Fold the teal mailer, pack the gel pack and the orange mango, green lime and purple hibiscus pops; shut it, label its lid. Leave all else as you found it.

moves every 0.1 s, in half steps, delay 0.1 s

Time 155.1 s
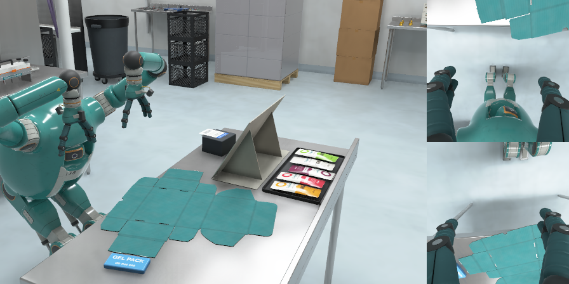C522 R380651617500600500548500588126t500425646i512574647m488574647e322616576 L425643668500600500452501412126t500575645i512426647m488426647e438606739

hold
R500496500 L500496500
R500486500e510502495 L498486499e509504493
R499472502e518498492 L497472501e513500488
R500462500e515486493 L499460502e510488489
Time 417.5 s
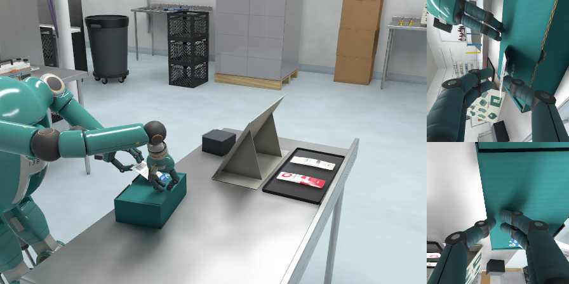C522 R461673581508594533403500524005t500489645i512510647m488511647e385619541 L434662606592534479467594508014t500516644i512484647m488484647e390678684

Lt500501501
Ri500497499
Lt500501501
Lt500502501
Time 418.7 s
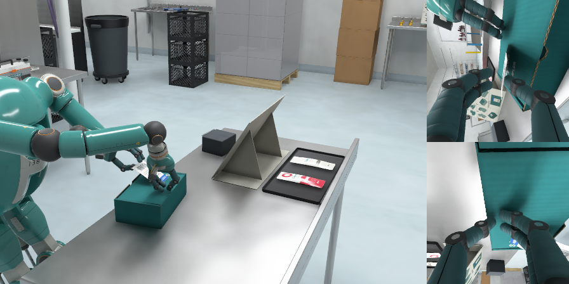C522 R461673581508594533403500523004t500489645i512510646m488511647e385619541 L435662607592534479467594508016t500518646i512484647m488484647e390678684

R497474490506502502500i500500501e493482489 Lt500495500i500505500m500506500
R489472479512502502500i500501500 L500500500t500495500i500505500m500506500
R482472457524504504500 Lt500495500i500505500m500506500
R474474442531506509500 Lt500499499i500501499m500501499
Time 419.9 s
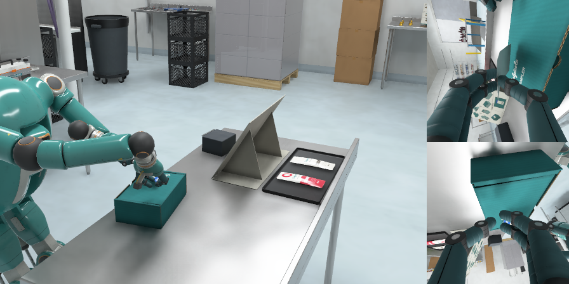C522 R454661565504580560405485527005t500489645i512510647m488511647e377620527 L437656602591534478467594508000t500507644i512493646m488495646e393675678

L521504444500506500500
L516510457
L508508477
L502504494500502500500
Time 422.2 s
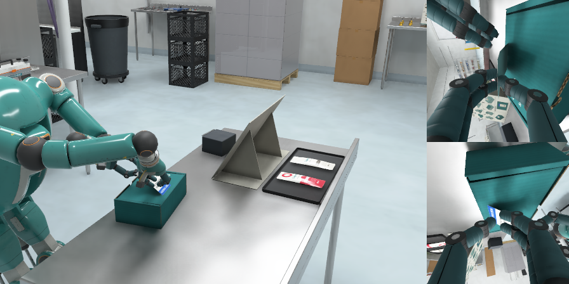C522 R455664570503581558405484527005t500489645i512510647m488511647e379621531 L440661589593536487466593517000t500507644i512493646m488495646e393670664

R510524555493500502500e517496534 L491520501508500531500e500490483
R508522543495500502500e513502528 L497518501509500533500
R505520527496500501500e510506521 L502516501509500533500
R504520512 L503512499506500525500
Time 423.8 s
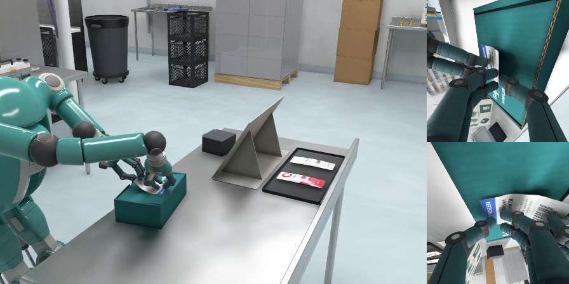C522 R458673585501585552405484528005t500489645i512511646m488511647e384623540 L438667589575565492438574525000t500509645i512492646m488494646e392667658

Ri500499501 Lt500508500i500493500m500492500
Lt500508500m500492500
Lt500508500
Li500498501
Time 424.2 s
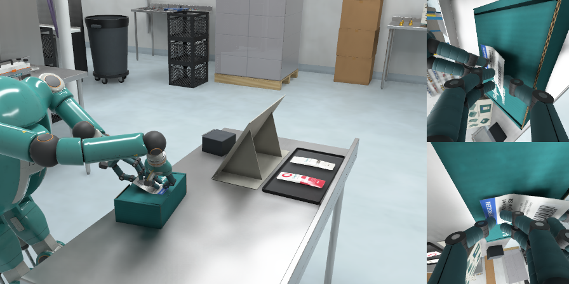C522 R458673585501585552405484528005t500489645i512511646m488511647e384623540 L438667589575565492438575525012t500516645i512487646m488487646e392667658

hold
Lt500501500
Ri500498501
Lt500500501
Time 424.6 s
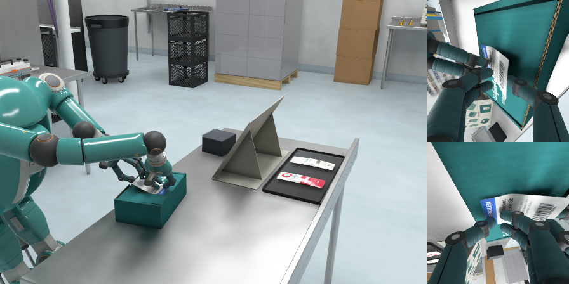C522 R458673585501585552405484528005t500489645i512511646m488511647e384623540 L438667589575565492438575525019t500521645i512484647m488484646e392667658

Lt500499501
L502502501502500505500
L502502501504500512500t500498500
L503502499505500517500t500498500
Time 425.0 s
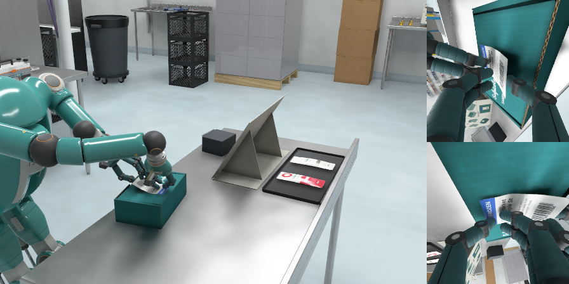C522 R458673585501585552405484528005t500489645i512510647m488511647e384623540 L438668589574567493436573525018t500520646i512484647m488484646e392667658

L501502498504500518500
L498502499505500517500
L496502501504500512500t500499499
L496500501e488506487
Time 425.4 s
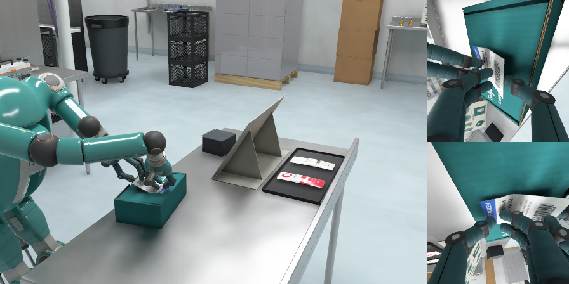C522 R458673585501585552405484528005t500489645i512510647m488511647e384623540 L437668589565576495428563528017t500518646i512484647m488484646e392665655

L495502502501500503500e467524479
L493504502e458530474
Ri500499501 L490502503e460526477
Le471518485
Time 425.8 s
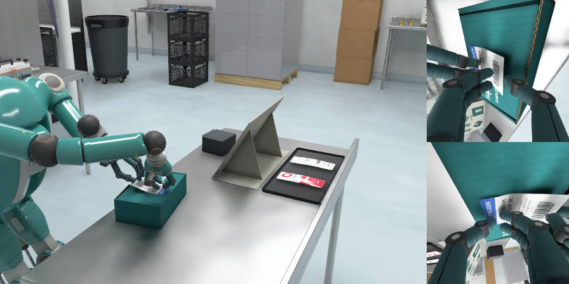C522 R458673585501585552405484528005t500489645i512510647m488511647e384623540 L435668590563577496426562528016t500517645i512484647m488484646e387668651

hold
hold
hold
hold
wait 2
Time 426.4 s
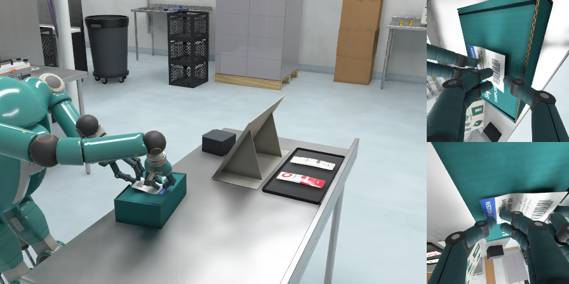C522 R458673585501585552405485528005t500489645i512510647m488511647e384623540 L435668590563577496427562528016t500517645i512484647m488484646e383671649

L500502500
L496502501
L493504502499500497500
L492504504
L490502505499500497500e484514498
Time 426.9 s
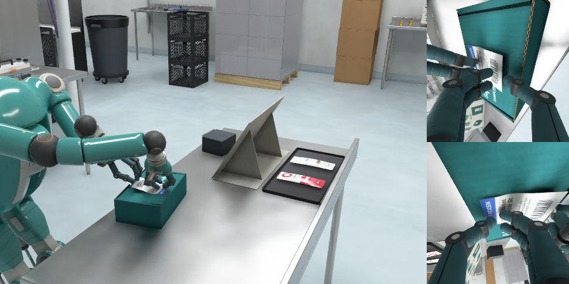C522 R458673585501585552405485528005t500489645i512510647m488511647e384623540 L433669590564576495427563528016t500517645i512484647m488484646e383671649

L486500503499500496500e478516496
L482500504498500493500e477518500
Ri500499500 L480500508497500490500e479520505
Ri500499500 L484496520497500490500e481522512
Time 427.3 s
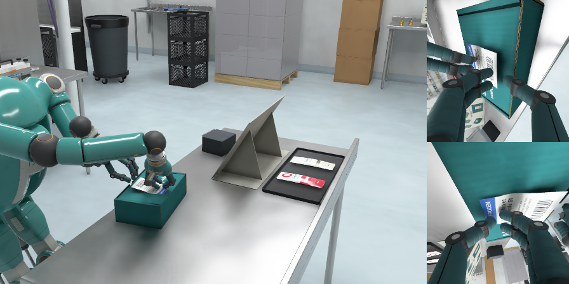C522 R458673584501585552405485528005t500489645i512510647m488511647e384623540 L430668592568574494430566527016t500517645i512484647m488484646e379675649

Ri500499500 L492490533497500490500e483524517
Ri500500501 L500482547498500489500e487524523
L507480558498500489500e492524529
L509476563498500489500e489522530
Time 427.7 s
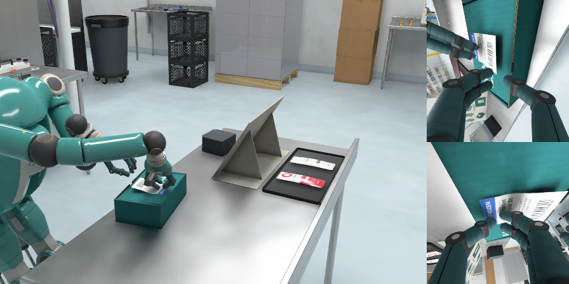C522 R458673585501585552405485528005t500489645i512510646m488511647e384623540 L428665600573568492436572526016t500517645i512484647m488484646e375680653

L509478558498500489500e481522523
L506486536e483514511
hold
L503500499500498500500
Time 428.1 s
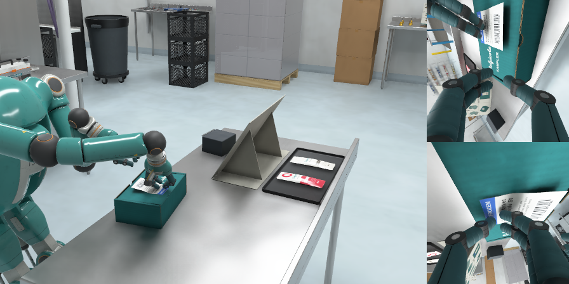C522 R458673585501585552405485528005t500489645i512510647m488511647e384623540 L429661610577563491441577525016t500517645i512484647m488484646e372684658

hold
R500514500 L501500503
R498508499 L503494516e492504497
R498500499 L505488532e483508494
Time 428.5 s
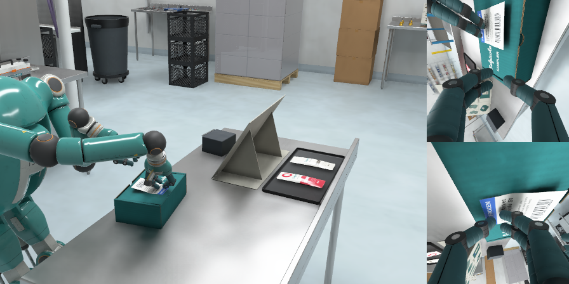C522 R458673585501585552405485528005t500489645i512510647m488511647e384623540 L429661610577563492441577524016t500517645i512484647m488484646e372684658

R496492501i500501500 L507484539e479508492
R489488502 L507482539e484504492
R472490507 L505482540e494502500
R458500510 L505486540e502502505
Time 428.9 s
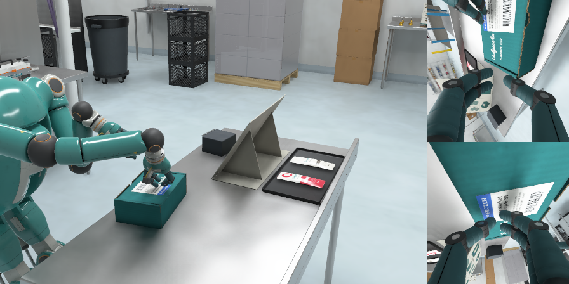C522 R456671585501586552405485528005t500489645i512510647m488511647e383622537 L431657618577563491440577524016t500517645i512484647m488484646e368685656

R468506507 L506486541e500502500
R486512503 L505486538e493500491
R497516501 L504492523e492500493
R499516502 L502498507
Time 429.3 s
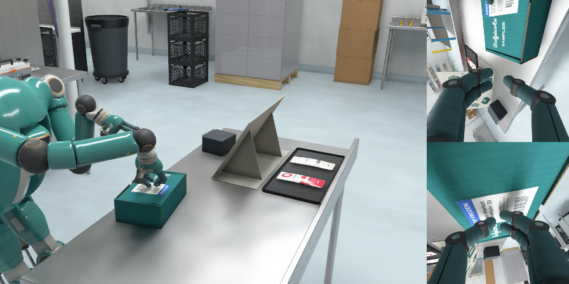C522 R450672586502586552405485528005t500489645i512511647m488511647e379624530 L432654627577563491440577524016t500517645i512484647m488484646e368685655

hold
R498506499
R496498501
R490488503
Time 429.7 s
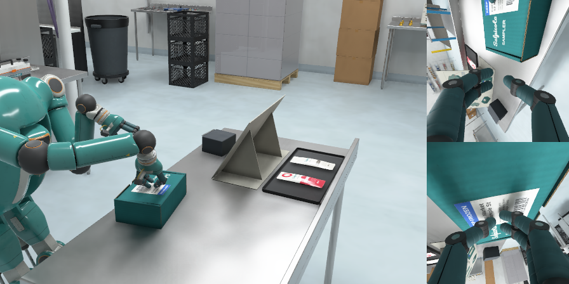C522 R450673587501585552405485528005t500489645i512510646m488511647e379624531 L432654627577563492440577524016t500517645i512484647m488484646e368685655

R467486509
R445494516
R458506510
R483512505
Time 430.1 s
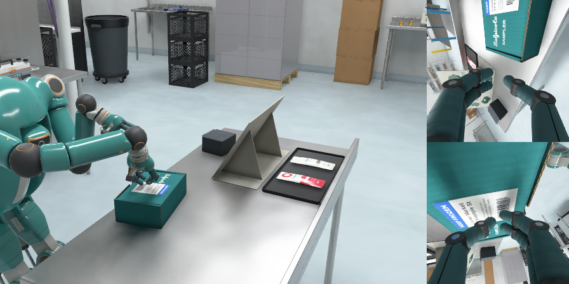C522 R442671589501586552405485528005t500489645i512511646m488511647e375624525 L432654627577563492440577524016t500517645i512484647m488484646e368685655

R497516501
R499516502
hold
R500508500
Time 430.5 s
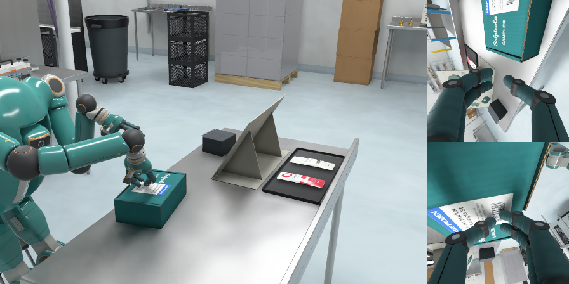C522 R441673589501585552405485528005t500489645i512510646m488511647e374625523 L432654627577563492440577524016t500517645i512484647m488484646e368685655

R503506499
R507504498
R522502493i500500501e513492516
R538502488
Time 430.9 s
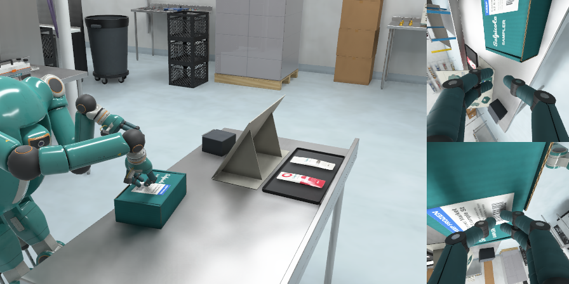C522 R442673589501585552405484527006t500489645i512512647m488511647e375625524 L432654627577563492440577524016t500517645i512484647m488484646e368685655

R547502487
R547502487i500497500
R548502485
R548502485i500494499
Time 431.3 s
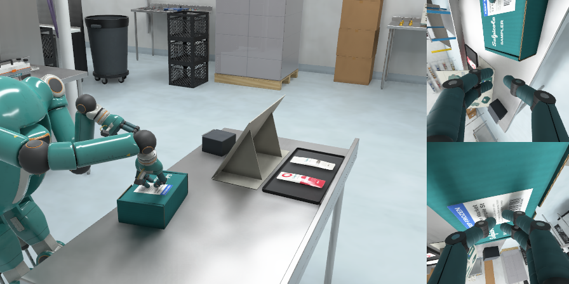C522 R451673586501585552405484527007t500489645i512515648m488511647e379624531 L432654627577563492440577524016t500517645i512484647m488484646e368685655

R550502486i500493498
R545498489i500493498
R528486493i500493497
R510472497
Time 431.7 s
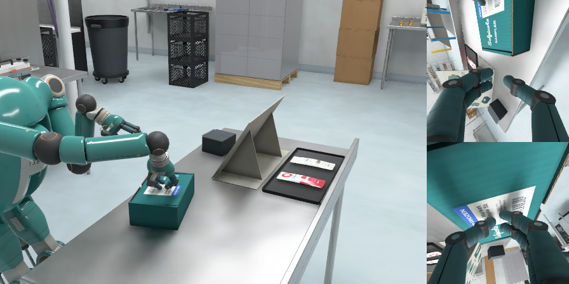C522 R460673584501585552405484527004t500489645i512509647m488511647e385623543 L432654627577563492440576524016t500517645i512484647m488484646e368685655

R501464498i500501500
R500466500i500503501
R500480500
R500494500
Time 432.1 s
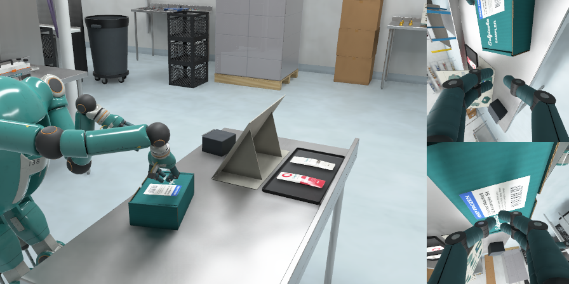C522 R461665583501586552405485528004t500489645i512509646m488511647e386619545 L432654627577563492440577524016t500517645i512484647m488484646e368685655

hold
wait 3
L498498499
hold
hold
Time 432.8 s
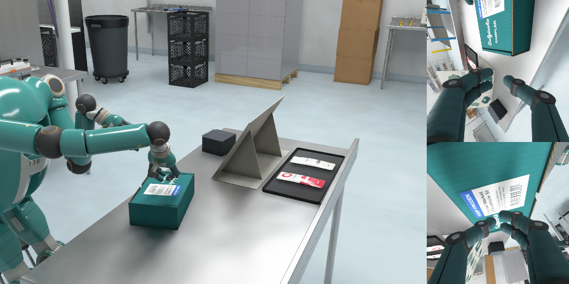C522 R461665583501586552405485528005t500489645i512510647m488511647e386619545 L432653627577563492440577524016t500517645i512484647m488484646e368685655

hold
R520508499490494492500
R539516499481488482500
R544520501478486479500
R541520498480488480500
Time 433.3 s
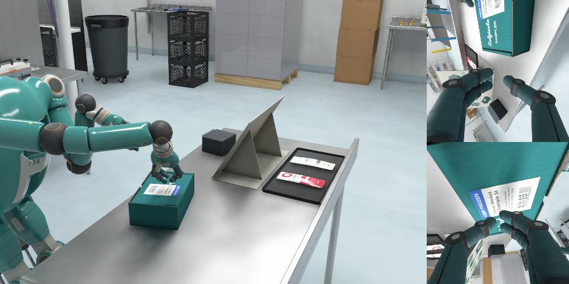C522 R465667583504589546403492524005t500489645i512510647m488511647e388617551 L432653627577563492440577524016t500517645i512484647m488484646e368685655

R529520498484492486500
R515518499492496493500
R504520499
R502518501
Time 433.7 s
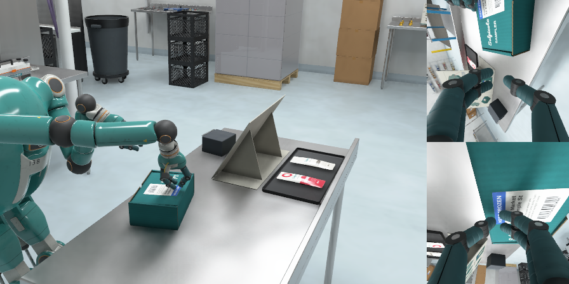C522 R471671582511592536402504518005t500489645i512510647m488511647e390617562 L432653627577563492440577524016t500517645i512484647m488484646e368685655

R501512498e498506487
Re499506485
hold
R503508499i500502501
